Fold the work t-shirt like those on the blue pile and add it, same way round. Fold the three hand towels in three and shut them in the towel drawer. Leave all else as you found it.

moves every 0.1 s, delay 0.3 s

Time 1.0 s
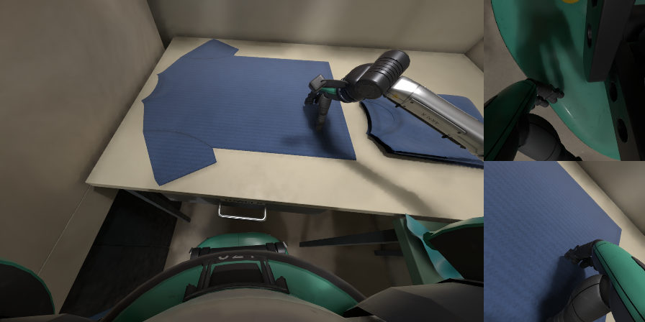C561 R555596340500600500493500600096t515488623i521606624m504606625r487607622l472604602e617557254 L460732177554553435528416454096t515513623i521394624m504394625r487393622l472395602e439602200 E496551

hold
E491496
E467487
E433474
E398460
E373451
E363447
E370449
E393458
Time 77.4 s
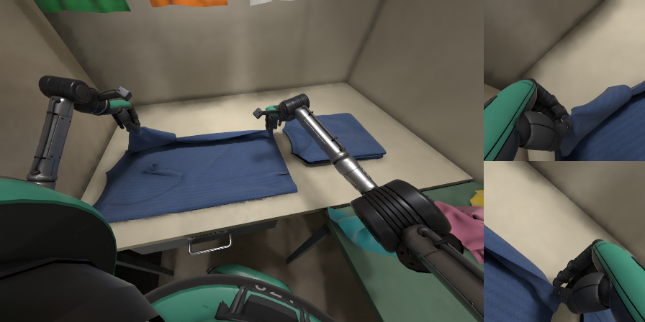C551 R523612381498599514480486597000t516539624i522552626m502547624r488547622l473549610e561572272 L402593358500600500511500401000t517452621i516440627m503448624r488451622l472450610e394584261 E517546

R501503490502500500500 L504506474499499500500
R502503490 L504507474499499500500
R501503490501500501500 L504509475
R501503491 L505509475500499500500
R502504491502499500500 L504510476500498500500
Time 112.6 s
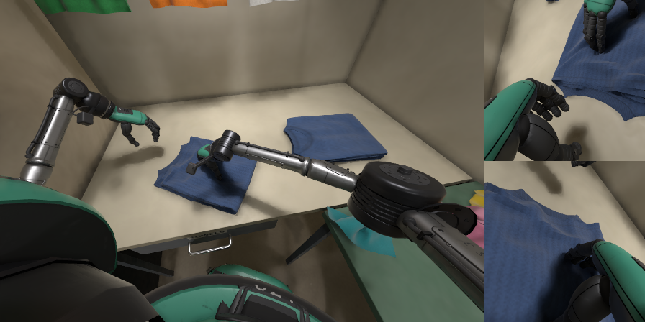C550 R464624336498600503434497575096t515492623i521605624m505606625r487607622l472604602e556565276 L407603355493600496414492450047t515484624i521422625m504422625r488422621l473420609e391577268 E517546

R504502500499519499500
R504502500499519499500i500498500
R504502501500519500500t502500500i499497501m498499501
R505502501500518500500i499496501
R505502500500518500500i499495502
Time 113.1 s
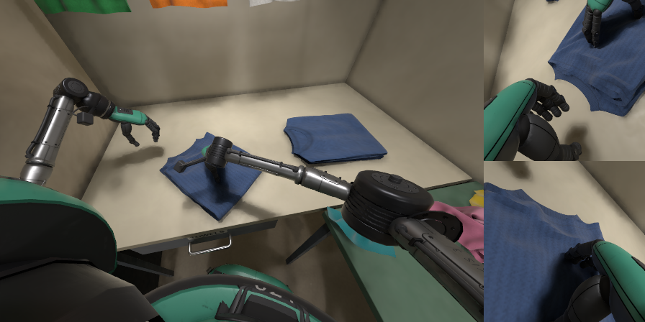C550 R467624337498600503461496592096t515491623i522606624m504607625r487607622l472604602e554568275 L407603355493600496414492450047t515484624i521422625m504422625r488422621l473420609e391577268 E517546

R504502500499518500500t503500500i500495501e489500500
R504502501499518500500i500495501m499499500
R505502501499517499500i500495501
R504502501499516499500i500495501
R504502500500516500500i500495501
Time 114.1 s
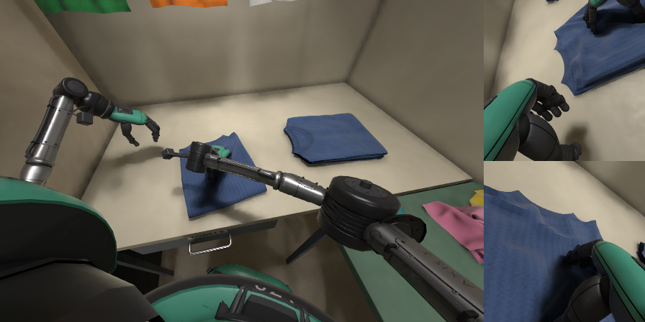C550 R470624338500600504518496598095t516491623i521597626m504605625r487607622l472604602e543570274 L407603355493600496414492450047t515484624i521422625m504422625r488422621l473420609e391577268 E517546

R503503500499511500500m499502500
R503502500500511500500m499502500
R503502500500510500500i500497501m499502500
R503503500499509500500t500500501i500498500
hold
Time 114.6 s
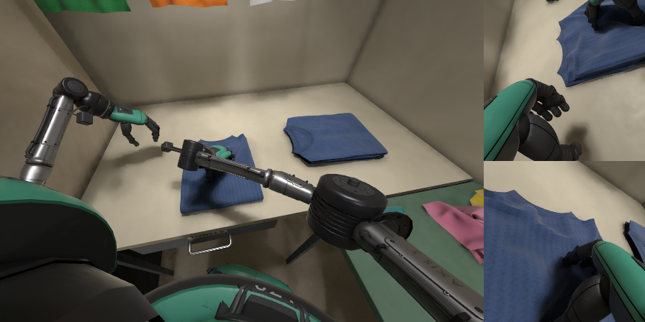C550 R471623338501600503538496592094t516492622i521595627m504605626r487607622l472604602e538568274 L407602355493600496414492450047t515484624i521422625m504422625r488422621l473420609e391577268 E517546

Ri499499500m499502499
Rt501501500
hold
Ri500499500m499502500
hold
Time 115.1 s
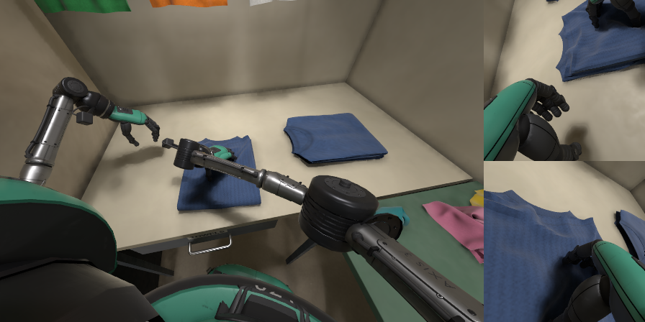C550 R472623338502600503548496588094t515492623i521596627m504606625r487607622l472604602e534568273 L407602355493600496414492450047t515484624i521422625m504422625r488422621l473420609e391577268 E517546

Ri499500500r501500499
Ri499499500
hold
Rt502501500i500499500
Rr499500501
Ri500498501
Rm500500501
hold
Ri500499500
hold
Ri500501500
Ri499501500
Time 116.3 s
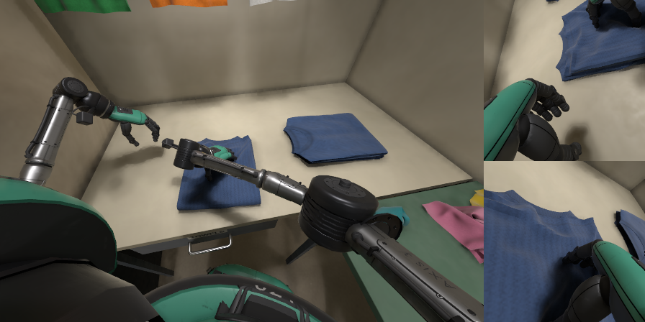C550 R472623338502600503548496588095t516492623i521596627m504607626r487607622l472604602e534568273 L407602355493600496414492450047t515484624i521422625m504422625r488422621l473420609e391577268 E517546

Rm500500499
Ri499501499
Ri500502499
Rm500499500
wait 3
Ri499500500m500499501
hold
Ri500499501
Ri500499500m500498500
hold
Ri500501499r500499499
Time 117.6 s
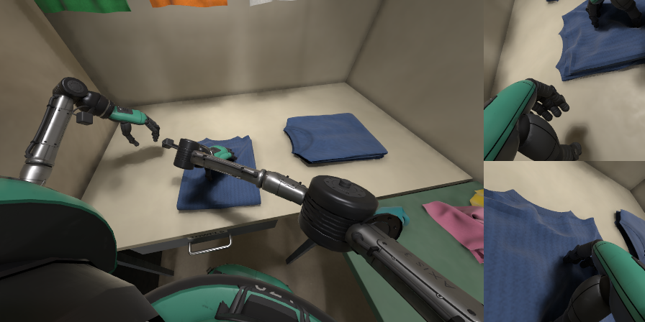C550 R472623338502600503548496588096t516492623i520598626m504607625r487607622l472604602e534568273 L407602355493600496414492450047t515484624i521422625m504422625r488422621l473420609e391577268 E517546

Rm500499501
R501502500
Ri500499501
Rr500501501
Ri500498500
hold
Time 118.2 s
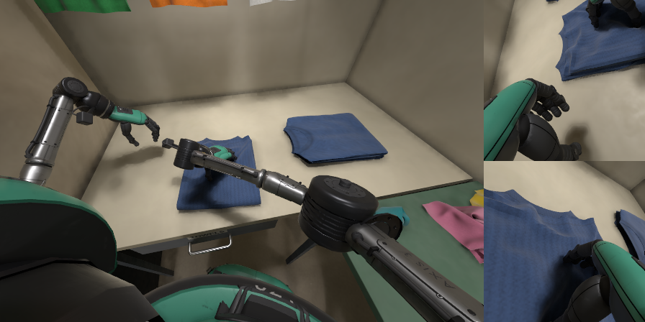C550 R472623338502600503548496588096t516492623i521598626m504607625r487606621l472604602e534568273 L407602355493600496414492450047t515484624i521422625m504422625r488422621l473420609e391577268 E517546

hold
R501502499499502501500i499499500
R502502497500504501500
R503502494500506500500t502501501i499498501
R505503492499507500500i500497501m500498500
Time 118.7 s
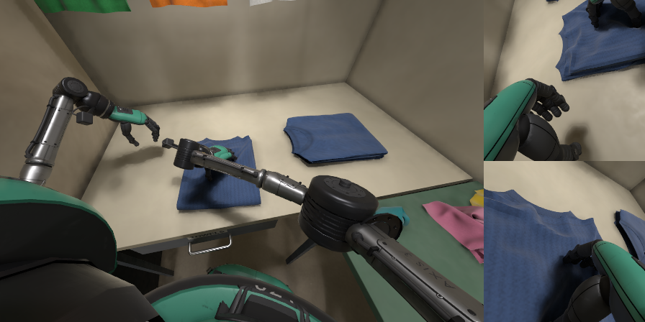C550 R472623338502600503548496588095t516492623i521597626m504606626r487607622l472604602e534568273 L407602355493600496414492450047t515484624i521422625m504422625r488422621l473420609e391577268 E517546

R505502491499507500500
R505502491499507501500i500497501
R504503492499506500500m499499500
R503503494499504500500
Rt499499499
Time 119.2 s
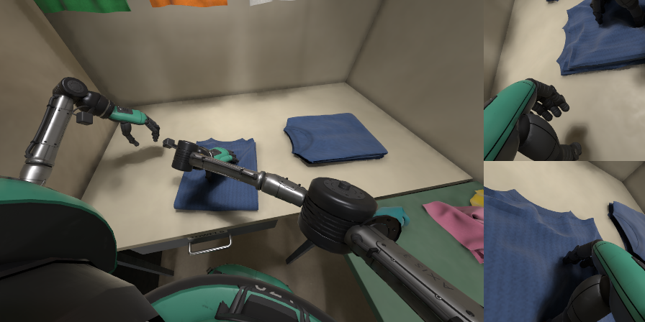C550 R474623335502600503556496583093t518493623i521596626m505606625r488607622l472604602e534569272 L407602355493600496414492450047t515484624i521422625m504422625r488422621l473420609e391577268 E517546

Ri500499500m499499500
hold
Ri500500499
hold
hold
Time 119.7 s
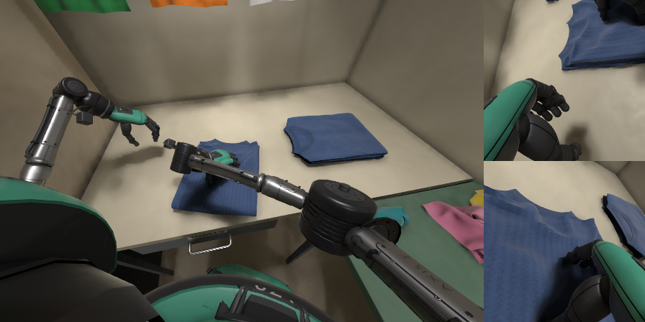C550 R474623333502600503560496580094t518493623i521596627m504606625r488607622l472604602e535570272 L407602355493600496414492450047t515484624i521422625m504422625r488422621l473420609e391577268 E517546

Ri499497502r500499500
Ri499496502m498499501
Ri500498501
hold
Ri500503499
Rt499500500i500505498m499499500
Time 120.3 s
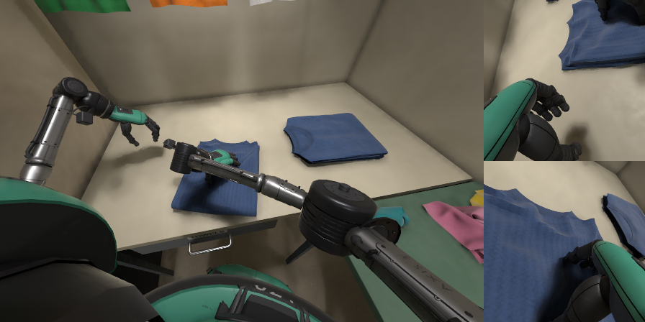C550 R474623333502600503560496580094t517492623i520596627m504607625r488607622l472604602e535570272 L407602355493600496414492450047t515484624i521422625m504422625r488422621l473420609e391577268 E517546

Ri500507498
Ri501509497
Ri501510497
Ri501510496
Ri501509496m500498500
Rt499500500i501507497
hold
Ri500506497
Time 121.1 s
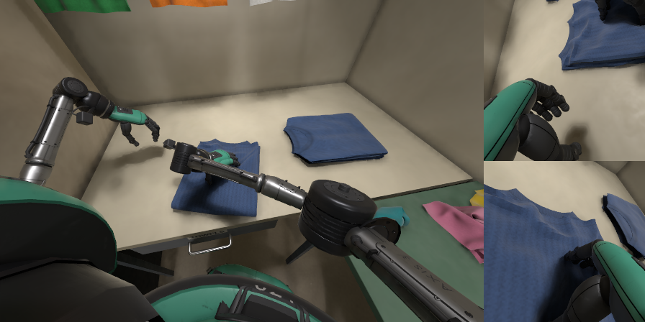C550 R474623333502600503560496580096t517492623i521604625m504607625r488606622l472604602e535570272 L407602355493600496414492450047t515484624i521422625m504422625r488422621l473420609e391577268 E517546

hold
Rm500498501
Ri500505498
hold
Rt499500500
Ri500501500m499497501
Ri500498501
Ri500497501
R501502500500501501500
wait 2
R501495500499499500500 L502500502500496499500t500501500r500499500
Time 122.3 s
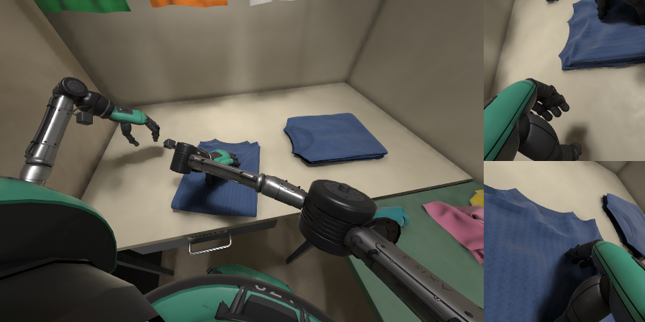C550 R474623333502600503560496580096t516492623i521607624m504606625r488606622l472604602e535570272 L407602355493600496414492450047t515484624i521422625m504422625r488422621l473420609e391577268 E517546

R502486500499497500500t499501500 L505500505500492499500i500499500m500499500l500499500
R503477502500496500500t499500500e511490507 L509500507501488498500
R505473505500494501500t499502502i500496501m500497499r500497500l500498501e515484511 L512499509501486498500t500501500i500499500m500499500r500499500l500499500
R508476508500491501500t500499501i500499500m501501499r500499500l500499500e520481512 L514499508502485498500l500499500
R512482511499487500500t500501501i500497501m501498499r500497500l500498501e526481511 L516500508502485499500t500502500i500499500m500499500r500499500l500499500
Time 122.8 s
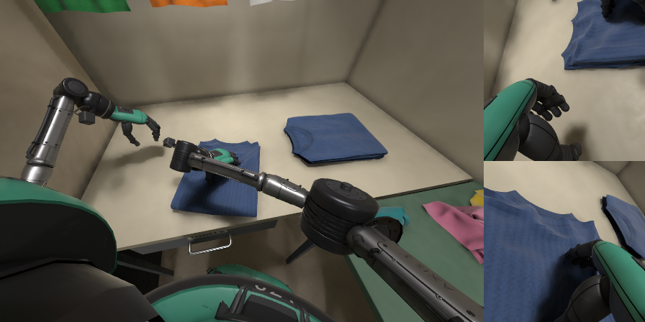C551 R475621333502600503559497581096t516492622i521606624m503605626r488606622l472604602e536570272 L408603355494600496416493446048t515485624i521422625m504422625r488421621l473420609e391578268 E517546

R519486516499485500500i500498501r500498500l500498501e530485509 L518501508502486499500l500499500
R524488521499484501500t500504501i500494501m500497500l500500501e534490506 L520502509501487499500i500498500m500498500r500498500l500499500
R528490524499484501500t500504501i500497501r500495500l500497502e534493503 L521503508502487499500l500499500e505506499
R529492525499484500500t500511502i500495501m500497501r500493500l500495503e531493501 L522503507502488499500t500501500l500499500
R529494524499484500500t500504500i500497500m500494501r500497500l500499501e529494499 L524504506502488499500l500499500
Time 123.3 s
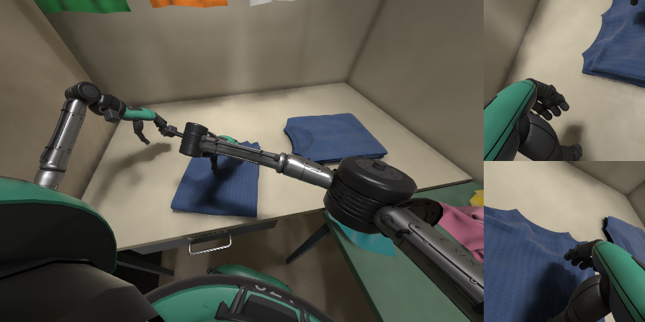C550 R480611338501600502543497590095t515493624i521603625m504602625r488603622l472602604e547561278 L416603360497600497433496426051t515486624i521421625m504421625r488420621l472418609e394582267 E517546

R527497524499484501500t500502499i500494499m500495500r500496500l500497501e526495498 L526505506501487498500t500501500i500499500m500499500r500499500l500499500
R526500524499484501500t500499499i500497499m500496500r500496500l501496502 L529506507501486499500t500501500l500499500
R524503523500484500500t500503500i500496500m500496500r500493500l500495502 L532508507501486500500t500502500i500499500m500499500r500499500l500499500
R522505521501484500500t500505500i500495500m500495500l500495502 L535511506501487500500t500501500
R519506520501485500500t500507500i500493500m500493500r500496500 L535512505500488500500t500501500i500499500m500499500r500499500l500499500
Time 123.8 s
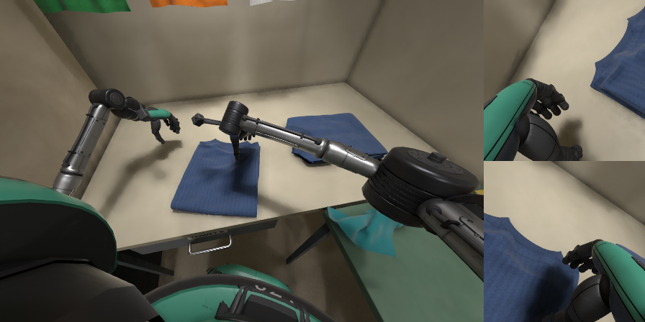C550 R494607350500600500516500599080t515500625i521595626m504596626r488597622l472597606e562558278 L427605364500600499451499413053t515487624i521419625m504419625r488418621l472416609e398585267 E517546

R515507516500489500500t500504500i500496500r500495500l500494501 L529510504500490500500
R510506511500492500500t500504500i500496500m500495500 L521507503500493500500
R505503505t500504500i500496500m500495500r500495500l500497500 L511504501
hold
Rt500504500m500499500
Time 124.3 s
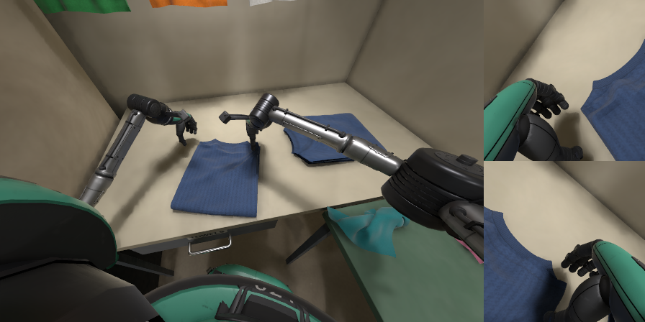C550 R504610361500600500489500599066t515506625i521587626m504588626r488589622l473588609e569558277 L444610367500600500472500404056t515489625i521418625m504418625r488417621l472415609e406590271 E517546

Rt500512499i500494499m500496499
R500500500t500501500i500499500m500499500 L501500500
R500501502i500501500 L504500503
R499502504499501500500 L507501506499501500500
R499504507497501500500m500501500 L511504510498502501500
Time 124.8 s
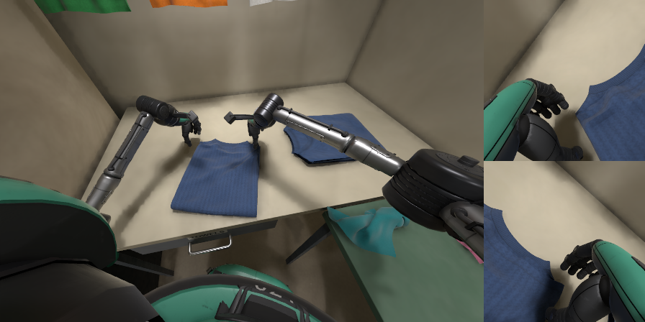C550 R506611362500600500486500599054t515513624i521581625m504583625r488584622l472585609e569558277 L447611367500600500475500403056t515489625i521418625m504417625r488417621l472415609e408591272 E517546

R500506509496502500500t500499500 L514507512497502501500
R501510509496503500500 L515510512496503501500
R500513508496503500500e483495505 L514512511496503501500
R500516506496503499500e482494505 L510516508496503501500
R500517504497503499500e484497503 L506518505497502501500
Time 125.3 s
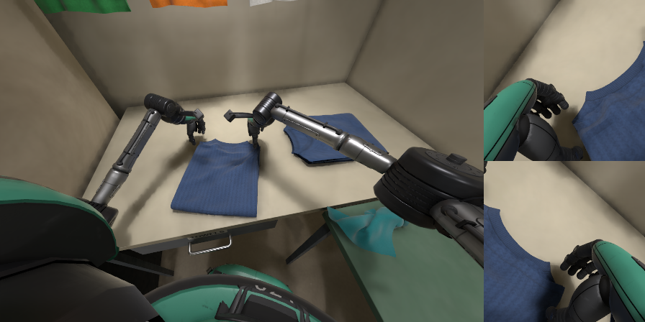C550 R505613365500600497487503599056t515511625i521582625m504583626r488584622l472585609e565558278 L451613371499600497473497404056t515489625i521418625m504417625r488417621l472415609e411591276 E517546

R500516501 L503517502
R500513500 L501513500500501500500
R500511500 L500511500
R500510500 L500510499
R500506500 L500506500
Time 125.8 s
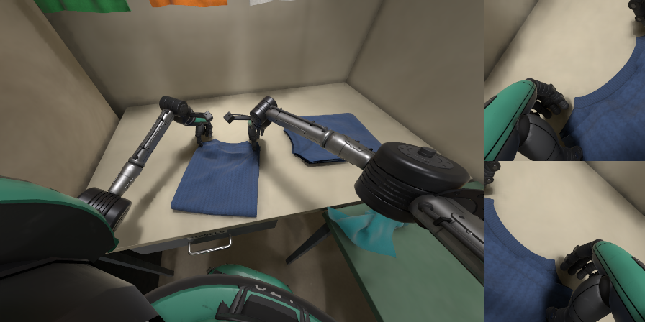C551 R505621367501600490492510599056t515511625i521582625m504583625r488584622l472585609e557557279 L455621374497600490469490405056t515489625i521418625m504417625r488417621l472415609e416590281 E517546

hold
L500502500t501500500
R500502500
hold
Rt500503500i500497500m500497500r500497500l500498500 Lt501497500i500503500m500503500r500503500l500502500
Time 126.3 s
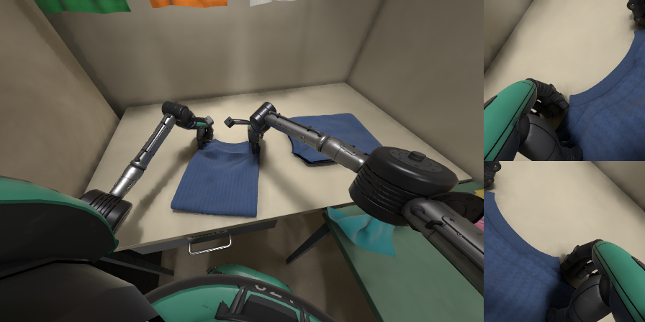C550 R505624368501600491492509599057t515511624i521582625m504583625r488584622l472585609e555558279 L455625375497600491468490406057t515489624i521418625m504418625r488417621l472415609e416591281 E517546

R500502498499500500500t501506500m500498500r500493500l500494500 L499502498t501494500m500502500r500506500l500506500
R500502497t501518498i500491499m500495499l500494500 L499502497499500500500t501483498i500509499m500504499l500506500
R500502496499500500500t502530494i500485498m500492498r500495500l500495500 L498502496498500501500t502471494i499514498m500507498r500505500l500505500
R501502497499500500500t503533491i500483497m500490498r500496500l500495500 L499502497t503467491i499517497m501510498r500504500l500504500
R501502497498500500500t503526492i500485497m500489498r500493500l500493500 L499501497499500501500t502474492i500514497m501511498r500506500l500506500
R501501497498500500500i500489498m500489499r500491500l500491500 L499501497498500500500t501485495i500511498m500510499r500508500l500508500
R500501496497500500500t500506499m500491499r500491500l500492500 L498501497497500500500t501492499i500510499m500508500r500508500l501508500
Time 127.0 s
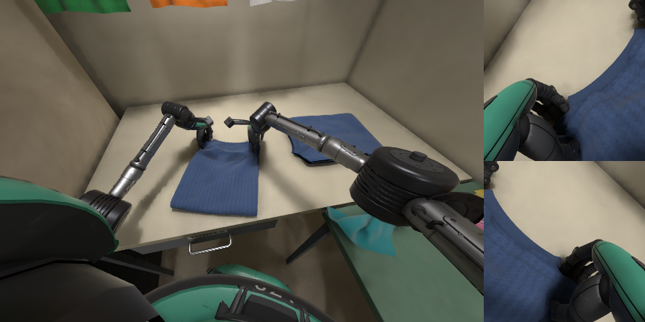C550 R505624367501599489492511599035t515525623i521573624m504577624r488577622l472579609e556558279 L455625373496599489468489406036t515476623i521427624m504422624r488423621l472421609e416591281 E517546

R500500496497500500500t500506499i500492499m500493500r500493500l500493500 L498501497497500501500t501492498i500511498m500506500r500507500l501507500
R500501496497500500500t500506499m500494500r500494500l500495500 L498501496497500502500i500511497m500506499r500506500l500506500
R501501496496500499500t500509497i499490498m500493499r500495500l500495500 L498501496496500502500t501488496i500513497m500507499r500505500l500505500
R501502496495500499500t500511496i499489497m500493498r500496500l500496500 L499501496496500501500t501488495i499514496r500504500l500504500
R500502496495500500500t500513495i499487496m500492498r500496499l500497500 L499502497495500501500t501486494i499515496m500506499r500503500
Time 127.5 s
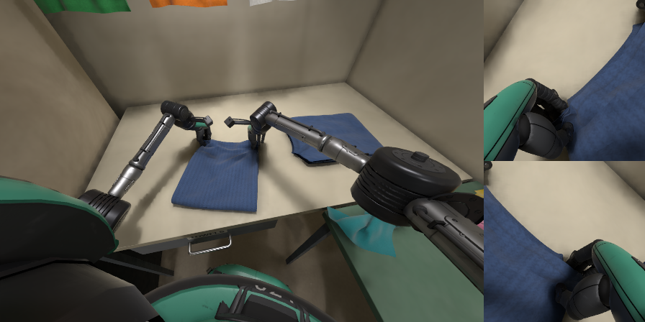C550 R505624365501599485492515599005t517544619i521562624m504566624r488566622l472567609e556558279 L454625372496599486468485406006t517457619i521436624m504435623r488434621l473432609e416591281 E517546

R500501496495500500500t501516493i500486495m501492498l500497500 L499502497495500502500t501483493i499516495m500507498r500503500l500503500
R500501496495500500500t501517492i500485494m501492497r500497500 L499501497496500502500i500517495m500507498r500503500
Rm501492497r500497500l500498500 L499502497497500501500t501482492i500517494m500508498l500503500
Rt501516493i499485495m500492497 Lr500503500
Rt500515493 Lt501484493i499517494l500502500
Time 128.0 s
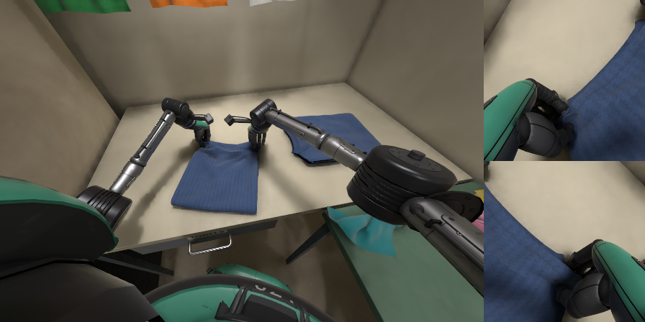C550 R506624363501598478492522597003t517544620i521561625m504562625r488559621l472561609e554558279 L454624370493598479469478408004t517457620i520437625m504438624r488440621l472438609e416589283 E517546

Rt500517492m500492497l500499500 Lt501483492m501508497l500502500
Rt501519491i499483494m500491497r500499500 Lt501480491i499519494m501509497
Li499519493r500501500
Rr500499500l500499500 Lt501479490r500502500
Rt501520491i500482494m501491497r500499500 Lt501478490i499520493m500509496l500501500
Ri500482493l500499500
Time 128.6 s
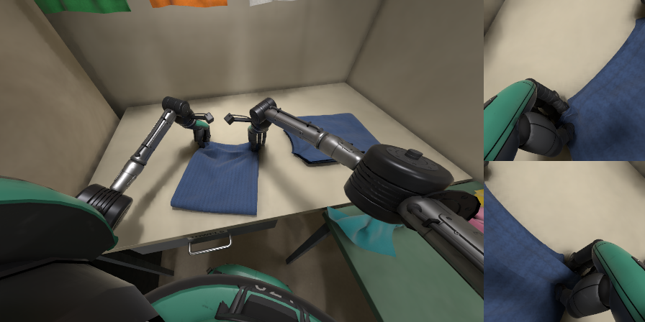C550 R506624362501597476492524597002t518543621i520561625m504561625r488556622l472558609e553557279 L454624369493597477469476408004t518457621i521438626m504440625r488443622l472443609e416589283 E517546

Rt501521490r500498500l501499500 Lm501510496r500502500
Ri499481493m501490496l501498500 Lt501477489i497521492l500501500
hold
Rt501522490r500499500 Lm500510496
Rt501523489m500490496
Rr500499500l500499500 L499502499r500501500l500501500
R500500499501501499500i498480492r500499500 L499500499501500500500
R500497498502501500500m501490496r500499500 L499497498502500500500
R500492498504500500500i497480492 L499492497504500499500
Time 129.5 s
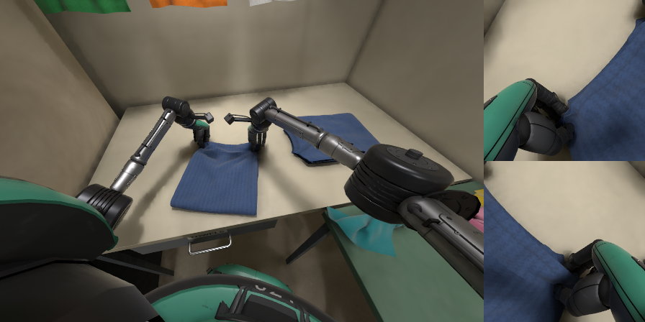C550 R506624362501597476492524597002t519543622i522560626m504560625r488554622l473555609e553557279 L454624369493597477469476408003t517457622i519438626m504440626r487446622l472444609e416589283 E517546

R500487498505500500500r500499500l500499500 L499488497505500498500m501510495r500501499
R500485497506500500500 L499486497505500498500i501521492
R500485497506500501500i499479492 L500486497505500498500t502476488
R500486497506500501500t501524489 L500486497506499498500
R500486497505500501500e514494499 L499486497506499498500
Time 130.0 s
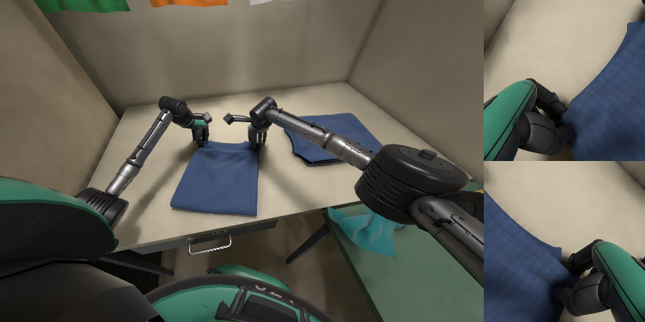C551 R506621361502598481493519598001t518543622i521561626m505558626r488552622l473554609e559557279 L453621368494598482468481407003t517457622i519438626m504441625r487447622l472445609e414590280 E517546

R500489497504500500500t501524488m500490495 L499489498504500499500
R500491498503500500500i498478491m500489495r500499500l500499500 L500492498503500499500
Rt500524487 L500496499
hold
hold
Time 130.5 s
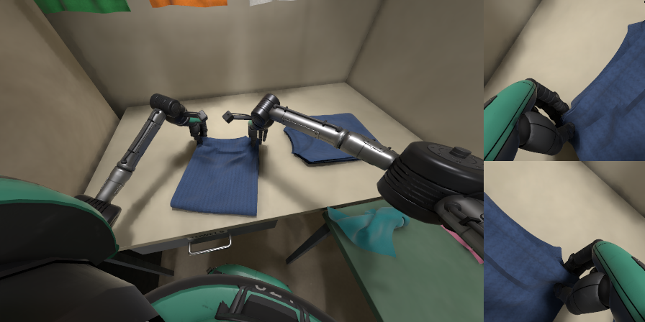C550 R506614360501600491493509599001t519544622i522561627m504558626r488552622l473554609e566555278 L453615367497600491469490406002t518457622i521438626m504441625r487447621l472445609e411590277 E517546

hold
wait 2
R500493498502500500500 L500493498501500500500
R499486496503500500500 L499486495503500499500
R500477493505500500500 L499477492504500499500
R500471491506500501500 L499471490505501498500r500501500
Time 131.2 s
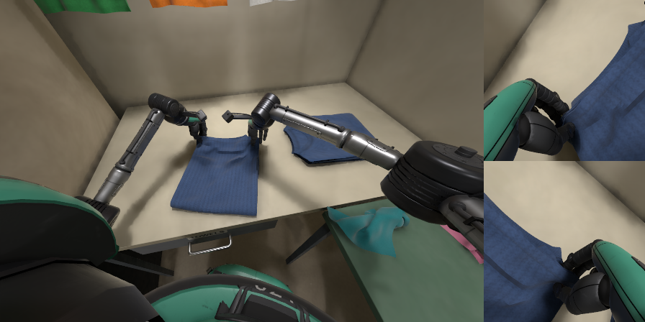C550 R506613360501600492493508599001t520544622i525561627m504559626r488551622l473553609e567555278 L453614367498600492469492405002t518457622i521438626m504441625r487447621l472445609e411590276 E517546

R500467491506500501500 L499467490506501498500
R501467491506500500500e515487498 L500468490506500498500
R501468491506500500500e514486498 L500468491506500498500
R501468492506500500500e513487497 L500467492505500498500
R501467492506500501500e512488497 L500467492506500498500
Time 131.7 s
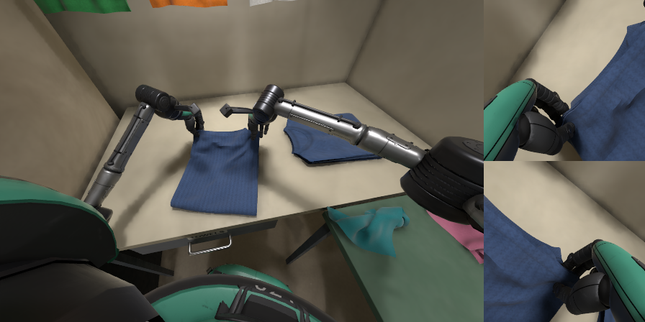C550 R506602357500600500493500600001t520544622i525561627m504559626r488551622l473553609e574552277 L453602364500600500468500405002t518457622i521438626m504441625r487448621l472445609e408590274 E517546

R501467492506500501500 L500467493506500498500
R502467492506501501500 L501468493506501498500
R501467492507501500500 L501467494506501498500
R502468493508501500500 L501468495507501497500
R503467494508501500500 L502467495507501497500
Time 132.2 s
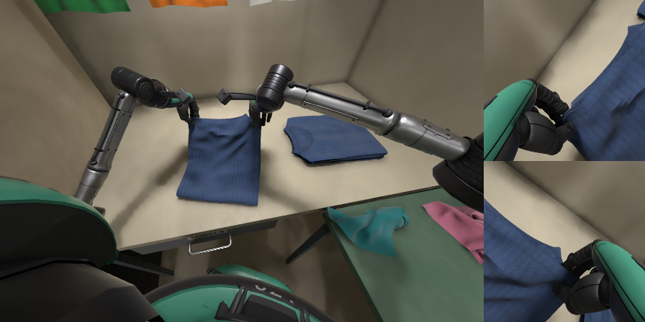C550 R506585353499599512493488599001t520544622i525561627m504559626r488551622l473553609e581545275 L453585360504599511468512406002t518456622i521437626m504441625r487448621l472445609e405588274 E517546

R504467494508501500500e509487496 L503467495507501497500l500501500
R505468494508501500500e509486496 L504468496508501497500
R505468494508501501500 L506468497508502497500
R507468494508501501500 L506468497508502497500
R508468494508502500500 L507468498508502497500
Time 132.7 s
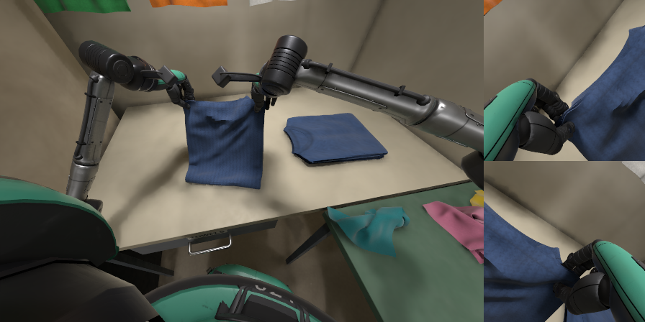C550 R508568350499597525495475597001t520544622i525561627m504559626r488551622l473553609e585540274 L454569358508597523467524409002t518456621i521437627m504441626r487448621l472445609e405586277 E517546

R509468493508504500500 L509469500508503497500i499523491
R510470493507505500500 L512470503507505497500m501511496
R513473494507506500500e507487495 L515472506506506497500t500478489
R515475496506506499500 L518476509505506497500m500511495
R516478496505506499500 L521478510505506497500
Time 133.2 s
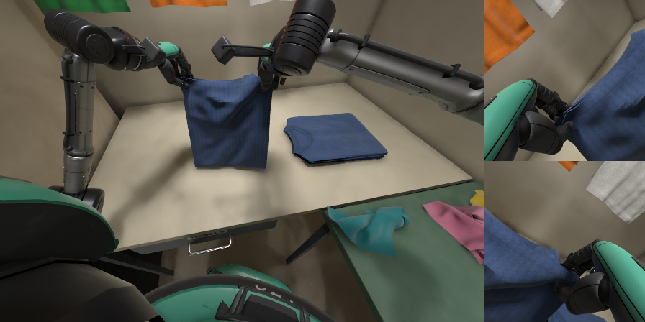C550 R511552348499592539499461592001t520544622i525561627m504559626r488551622l473553609e589535271 L458552357515592536466539415002t519455621i522437627m504441626r487448621l472446609e406583282 E517546

R517480496505506500500 L522480511505506497500
R518482496505506500500 L522481512505506498500m501511495e516493517
R515485497504505500500 L519485511504505498500
R511490498503503499500 L514490508503503498500
R505495499 L507495504
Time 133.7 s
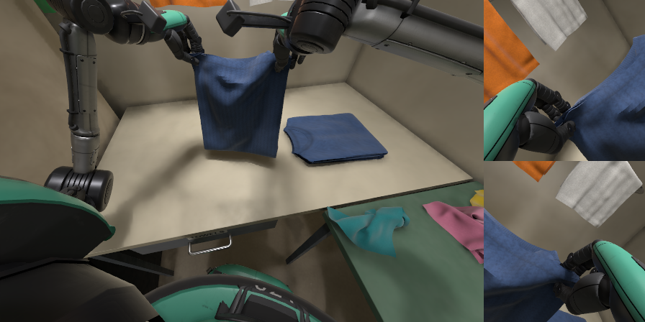C550 R519540346504587548508452587001t519545622i525561627m504559626r488551622l473553609e593530269 L468540362523588542459548422001t520455621i525437627m503441626r487448621l472446609e411578290 E517546

R501498499 L502498501501501499500
R500499499500501500500
hold
hold
R500500500
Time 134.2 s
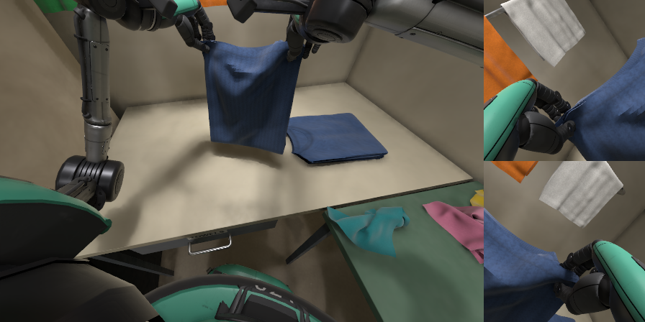C551 R524535345507585552512448584001t519545622i525561627m504559626r488551622l473553609e595528267 L474535366527585544456552427001t520455621i525437627m504441626r487448621l472446609e415576295 E517546

hold
hold
hold
hold
hold
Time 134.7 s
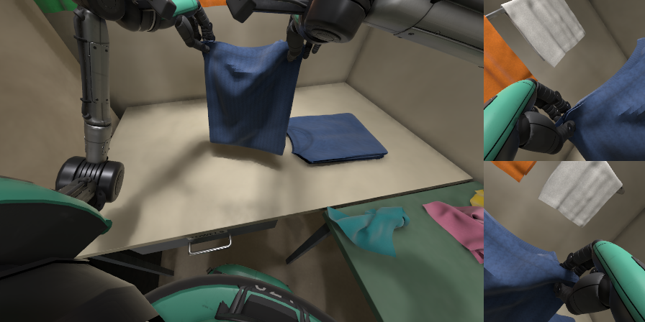C551 R524535345508585552512448584001t519545622i525561627m504559626r488551622l473553609e595528267 L474535366527585545456552427001t520455621i525437627m504441626r487448621l472446609e415576295 E517546

hold
hold
hold
hold
hold
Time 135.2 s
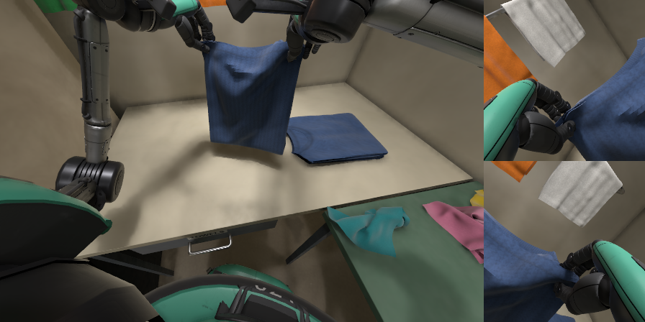C551 R524535345508585552512448584001t519545622i525561627m504559626r488551622l473553609e595528267 L474535366527585545456552427001t520455621i525437627m504441626r487448621l472446609e415576295 E517546

B500500498
B501500489
B502500473
B503500455
B503500441
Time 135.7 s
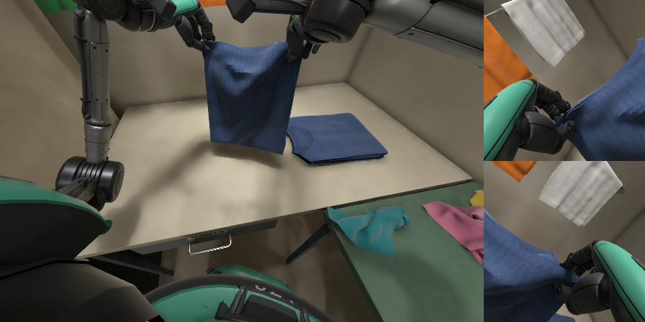C551 R524535345508585552512448584001t519545622i525561627m504559626r488551622l473553609e595528267 L474535366527585545456552427001t520455621i525437627m504441626r487448621l472446609e415576295 E517546

B504500434
L501499499 B504500433
B504500438
B503500449
B503500465
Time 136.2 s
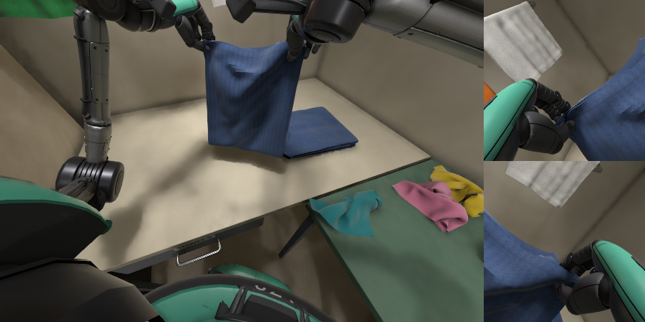C551 R524535345508585552512448584001t519545622i525561627m504559627r488551622l473553609e595528267 L474535366527585544456552427001t521455621i525437627m504441626r487448621l472446609e415576294 E517546

B501500483
Lr500501500
hold
hold
hold
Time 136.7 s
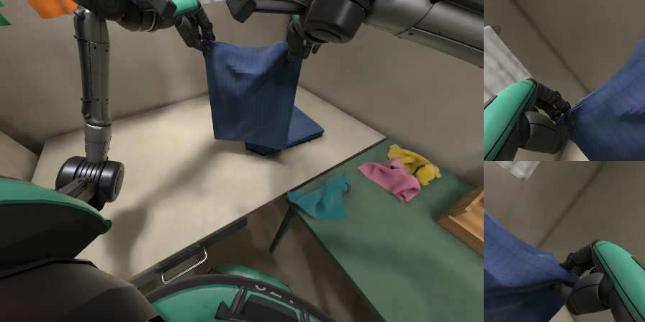C551 R524535345508585552512448584001t518545622i525561627m504559627r488551622l473553609e594528267 L474535366527585544456552427001t521455621i525437627m504442626r487448621l472446609e415576295 E517546

hold
hold
hold
hold
E497501
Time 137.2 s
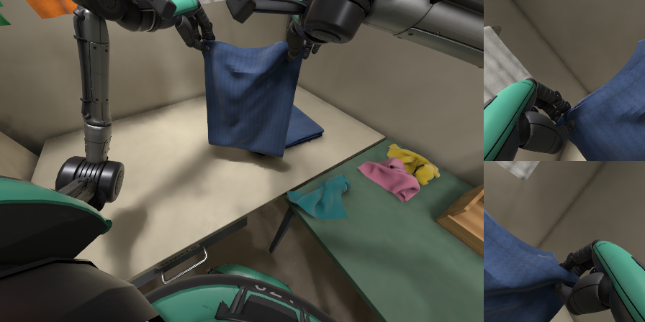C551 R524535345508585552512448584001t518545622i525561627m504559627r488551622l473553609e595528267 L474535366527585545456552427001t521455621i525437627m504442626r487449621l472446609e415576295 E517546

E479503
E450506
E423509
E411511
E424509
